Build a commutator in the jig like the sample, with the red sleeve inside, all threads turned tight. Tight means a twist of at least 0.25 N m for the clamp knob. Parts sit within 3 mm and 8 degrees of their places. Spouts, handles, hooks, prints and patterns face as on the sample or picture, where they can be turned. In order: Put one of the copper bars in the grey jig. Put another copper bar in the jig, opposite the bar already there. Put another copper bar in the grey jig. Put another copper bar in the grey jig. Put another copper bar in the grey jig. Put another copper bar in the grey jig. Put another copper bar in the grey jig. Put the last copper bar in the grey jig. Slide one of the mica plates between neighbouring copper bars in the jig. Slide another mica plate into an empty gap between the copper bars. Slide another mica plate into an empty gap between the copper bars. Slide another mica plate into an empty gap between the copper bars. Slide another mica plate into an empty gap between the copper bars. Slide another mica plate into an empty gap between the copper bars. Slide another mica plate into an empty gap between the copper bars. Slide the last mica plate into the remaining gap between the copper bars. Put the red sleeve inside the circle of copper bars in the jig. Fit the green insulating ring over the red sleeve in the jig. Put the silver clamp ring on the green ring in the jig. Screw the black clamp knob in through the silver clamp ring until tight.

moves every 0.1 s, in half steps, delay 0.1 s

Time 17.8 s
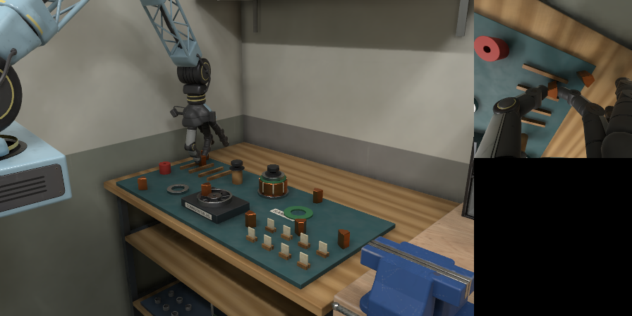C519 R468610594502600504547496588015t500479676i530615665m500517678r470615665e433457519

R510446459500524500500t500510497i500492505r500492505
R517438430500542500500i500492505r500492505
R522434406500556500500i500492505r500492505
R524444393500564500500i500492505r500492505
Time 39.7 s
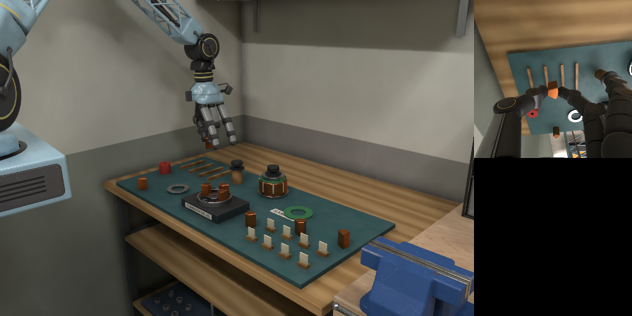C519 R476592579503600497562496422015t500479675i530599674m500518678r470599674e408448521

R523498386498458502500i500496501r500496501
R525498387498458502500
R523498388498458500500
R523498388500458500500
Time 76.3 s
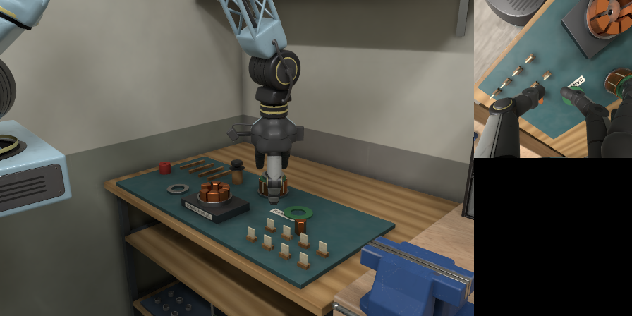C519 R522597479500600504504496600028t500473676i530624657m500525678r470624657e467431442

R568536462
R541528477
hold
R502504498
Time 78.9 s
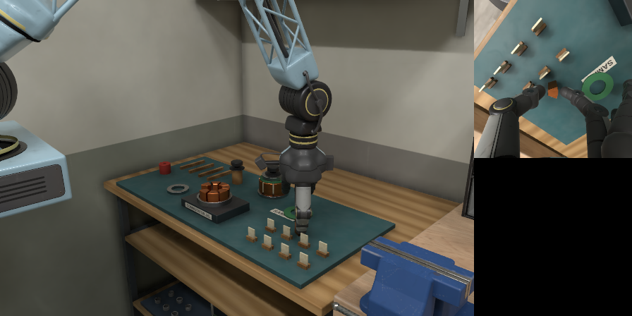C519 R535611472500600504507496600026t500474676i530624657m500523678r470624657e480444440

Rt500505500m500494500
Rt500505500m500494500
Rt500502500m500499499
Rt500503498i500499501m500494497r500499501
Rt500507497i500495504m500488495r500495505
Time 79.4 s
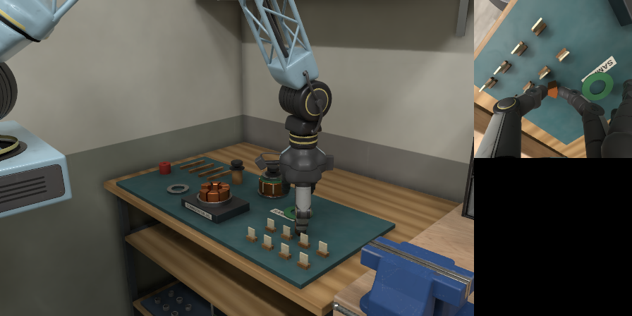C519 R535610472500600504507496600017t500478676i530624657m500518679r470624657e480444440

Rt500509496i500493506m500484493r500493506
Ri500492506m500485494r500492506
R500492500t500509497i500492506r500492506
R500476500i500492506r500492506
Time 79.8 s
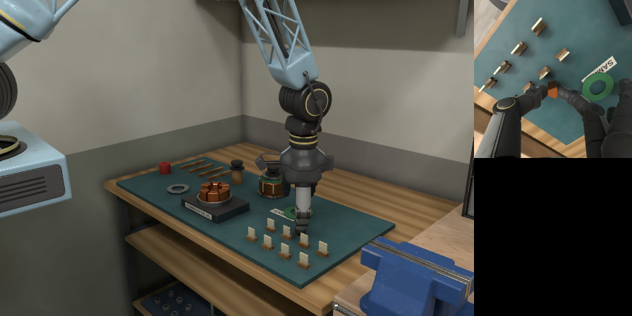C519 R535611472500600504507496600015t500479675i530617663m500517678r470616664e480444440

R488458508500490500500i500492505r500492505
R466446520500474500500i500492505r500492505
R440438538500454500500i500492505r500492505
R421434552500438500500i500492505r500492505
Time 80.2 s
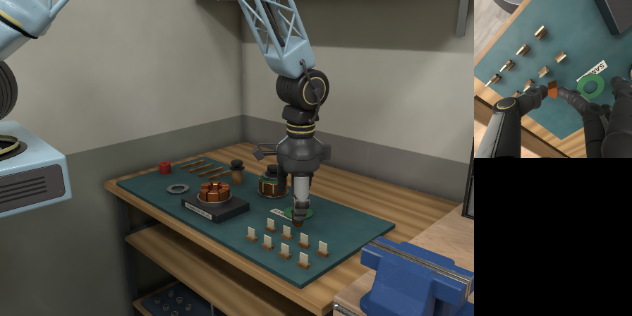C519 R532604474500600504499496600015t500479675i530609668m500517678r470608669e476439438

R410442558500430500500i500492504r500492505
R405458560500426502500i500492504r500493503
R405474562500424502500i500493504r500496502
R405488562500424502500
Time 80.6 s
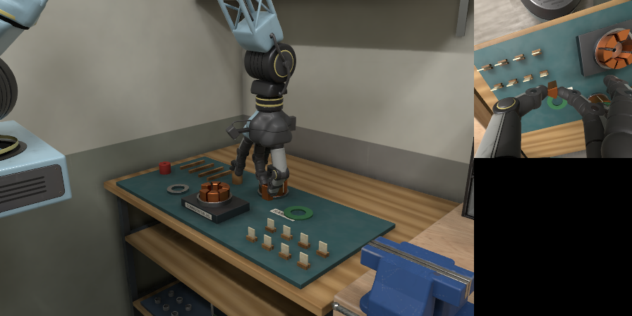C519 R515592485499600504454496589015t500479675i530599674m500517678r470599675e465429438

R403498561500426502500r500497501
R403500561502426502500
R405500560502426500500
R405498560502426500500
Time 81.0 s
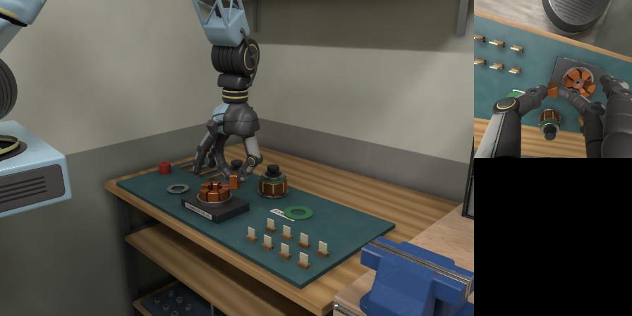C519 R495591497497600502415496553015t500479675i530595676m500517678r470595676e461427441

R415504553500436502500
R435514541500452502500
R461518523500470502500
R484510511
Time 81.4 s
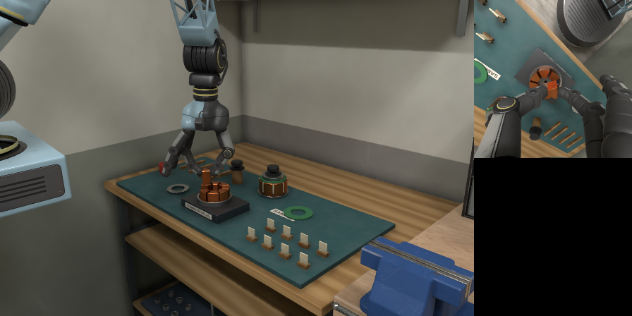C519 R477593508496600500400496507015t500479675i530595676m500517678r470595676e460428448

R497502504502496500500
hold
hold
R500498500
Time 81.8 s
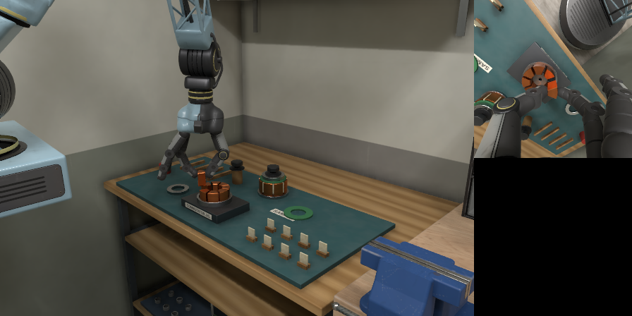C519 R476594509496600500400496504015t500479675i530595676m500517678r470594676e461428448

hold
hold
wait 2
R500506500
R500514500
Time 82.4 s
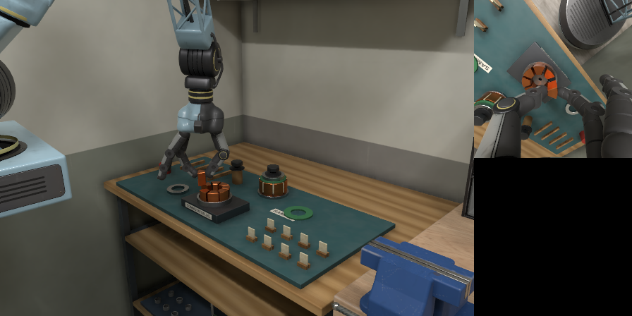C519 R476594509496600500400496504015t500479675i530595676m500517678r470594676e461428448

R500520500498498500500
R500520500
R500520498
R500520498
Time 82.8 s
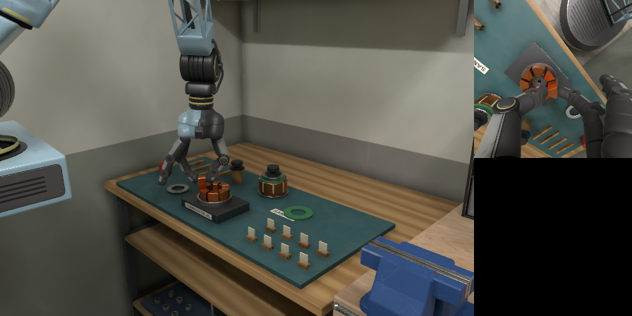C519 R476598509496600500400496503015t500479675i530595676m500517678r470594676e463430450

R500518500
R500514500
R500512500
R500512500
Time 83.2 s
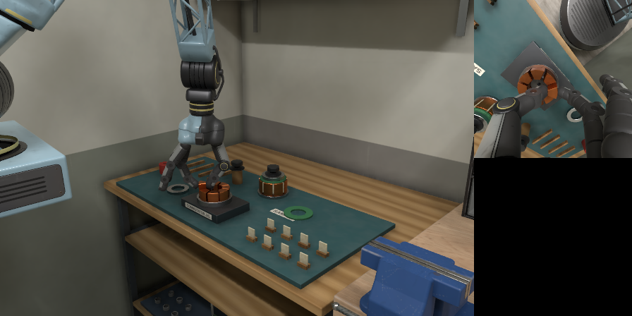C519 R476602509496600500400496503015t500479675i530595676m500517678r470594676e465432453

R500510500
R500510500
hold
R500506500
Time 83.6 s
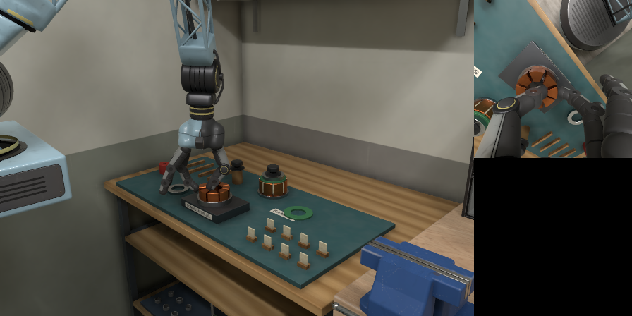C519 R476604509496600500400496503015t500479675i530595676m500517678r470594676e466433454

hold
hold
hold
Rt500507498m500490497
Rt500502499m500496499
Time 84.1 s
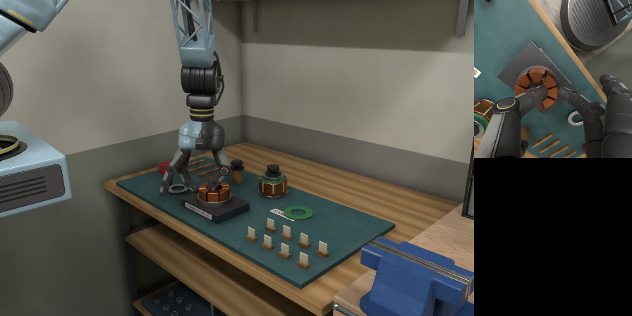C519 R476604509496600500400496503015t500479675i530595676m500517678r470594676e466434455

Rt500499500m500501500
hold
Rt500499500
Rt500499500m500500499
Rt500497500m500502500
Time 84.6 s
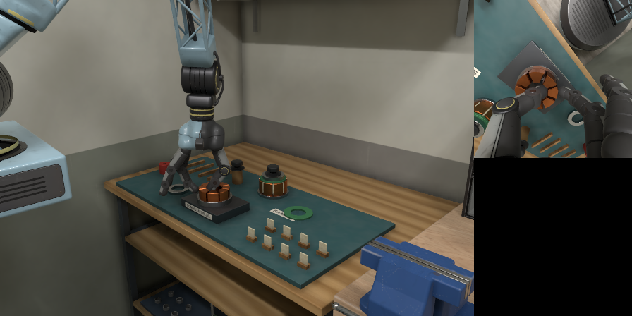C519 R476604509496600500400496503019t500477676i530595676m500519678r470594676e466434455

Rm500503500
Rm500502500
Ri500513493m500502500r500514493
R500498500i500517491r500517491
R500486500i500517490r500517490
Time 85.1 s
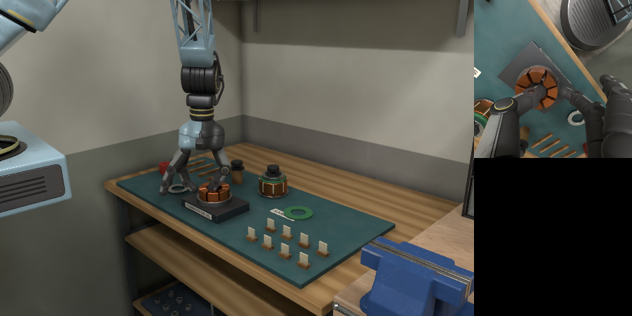C519 R476604509496600500400496503024t500475676i530597676m500521678r470597675e466434455

R500470500i500515489m500501500r500516489
R500462498i500511491r500514490
R503462496500502500500i500511491r500511492
R516476481500508500500r500506495
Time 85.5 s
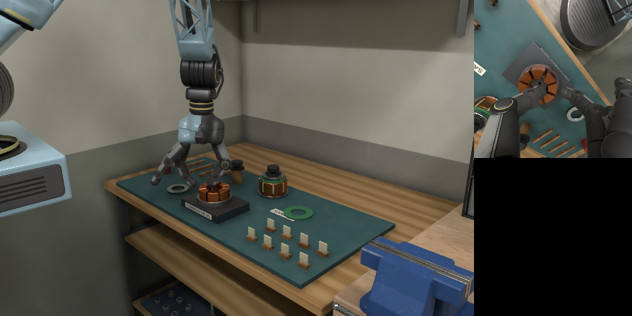C519 R476598509496600500400496503025t500475676i530619662m500523678r470621660e463430450

R532490459500514500500
R551500434500520502500i500502498
R561502422500526502500r500502498
R567500415500528500500
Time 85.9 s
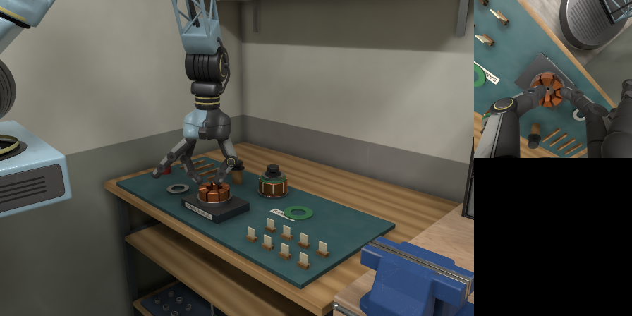C519 R484596499495600500401496514025t500475676i530624657m500523678r470623658e464429441

R567500415500528500500
R567500413500530500500
R569500413500530500500
R567500415500528500500
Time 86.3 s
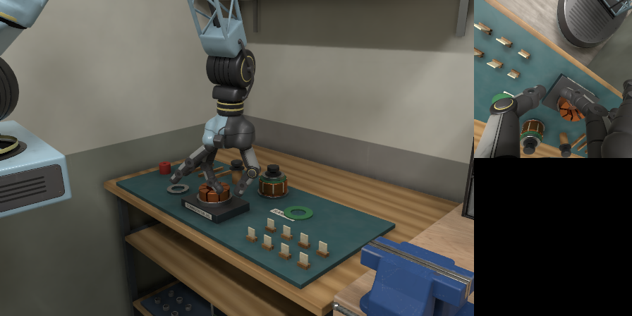C519 R498596482495600501406495534025t500475676i530624657m500523678r470623659e466429429

R567500415500528500500
R567500415500530500500
R567500415500530500500
R567500415500528500500
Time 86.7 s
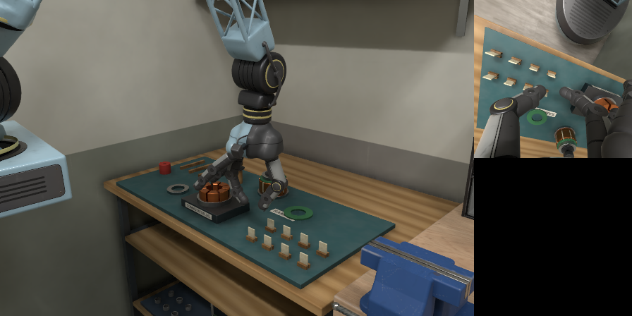C519 R512596465495600503415494553025t500475676i530624657m500523678r470623659e468431418

R567504415500528500500
R567518413500528500500
R564532418500528500500
R553542435500522500500
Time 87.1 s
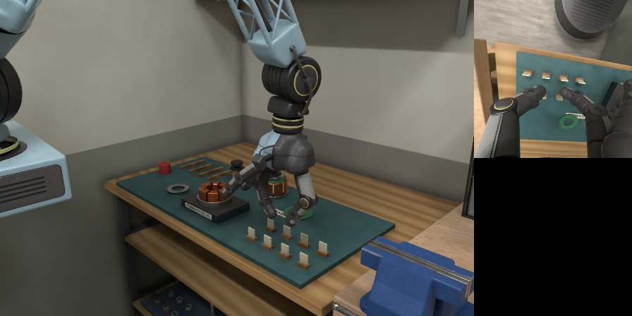C519 R525598447495600504427493568025t500475676i530624657m500523678r470623659e472436408

R537540452498516498500
R519524477498508498500
R505508493
hold
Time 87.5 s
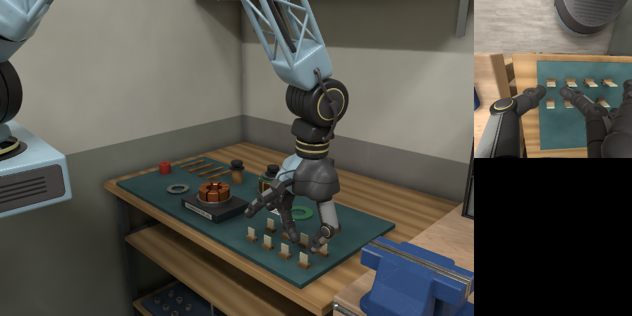C519 R532605439495600505434494575025t500475676i530624657m500523678r470623659e476441406

hold
hold
hold
hold
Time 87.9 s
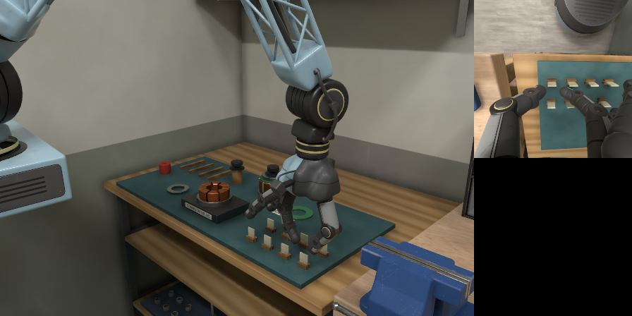C519 R532605439496600504434494575025t500475676i530624657m500523678r470623659e476441406

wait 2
R500510500500498500500
R500520498500496500500
R500528498
R498528498500498500500
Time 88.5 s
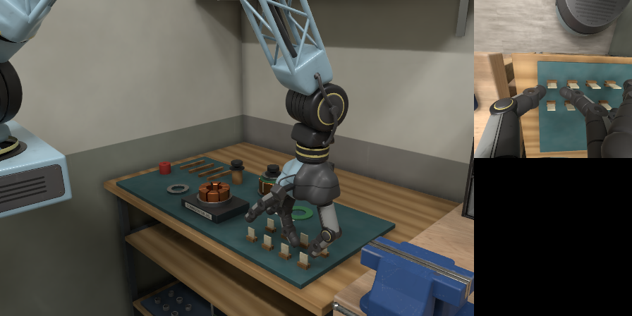C519 R532608439496600504433494574025t500475676i530624657m500523678r470623659e478443406

R498522500
R500514500
hold
R500502500
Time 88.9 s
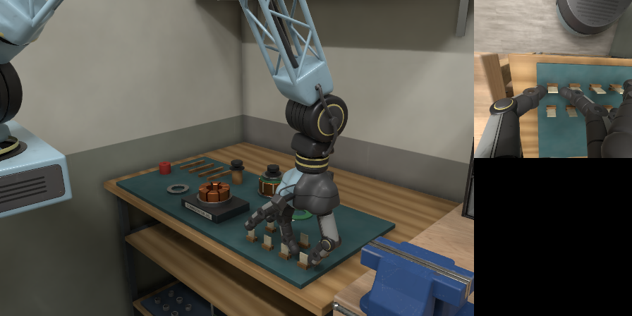C519 R532611439496600504433494574025t500475676i530624657m500523678r470623659e480445406

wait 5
Rt500503500m500497500r500502498
Rt500505500m500495500
hold
Rt500504500m500495500
Rt500499500m500499500
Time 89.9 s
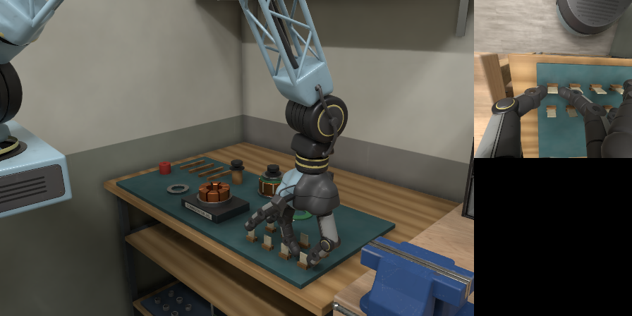C519 R532612439496600504433494574018t500478676i530624657m500519678r470622659e480445406

Rt500502499i500498502m500495498r500502498
Rt500505498i500495504m500491496r500498502
Ri500493506r500493506
R500490500t500506498i500492506r500491507
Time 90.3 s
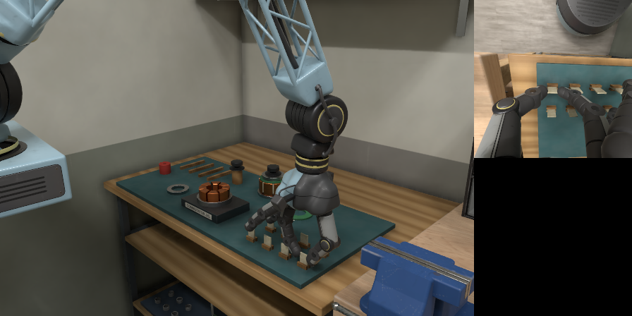C519 R532612439496600504433494574016t500478676i530622659m500517677r470620661e480445406

R500474500i500492506m500493498r500491507
R492452511500502500500i500492506r500493505
R478436530500506500500i500492505r500495504
R461426556500510500500i500492505
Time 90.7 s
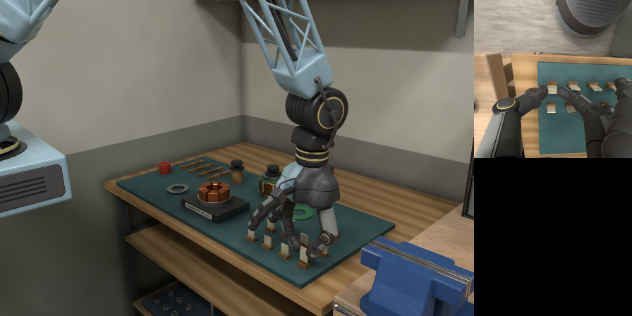C519 R531605440496600504434494574015t500479675i530612666m500518678r470611669e475439407

R447424576500512500500i500492505
R439434584500514500500i500492504
R437450588500516502500i500492504
R437470588500516502500i500493504
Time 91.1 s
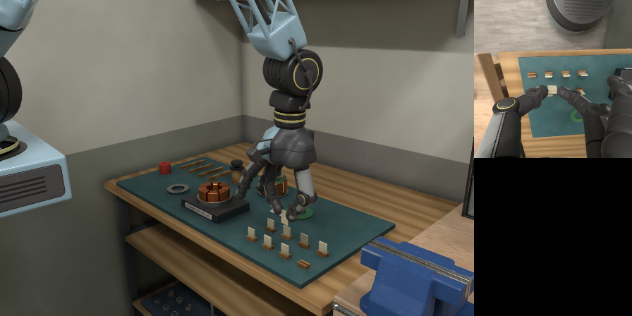C519 R522592453497600505439495579015t500479675i530604671m500518678r470606671e466430415

R439486588500514502500
R437496588502514500500i500496503
R437500588502516500500
R437500588502516500500
